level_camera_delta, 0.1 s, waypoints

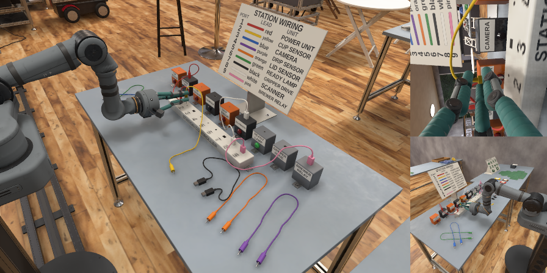R -83 606 1038, 82 14 56, 28 75 -60, 17. Base. Camera 694, 0 62 78, 100 0 0

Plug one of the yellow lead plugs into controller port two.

R503506499500500500483 B500500500
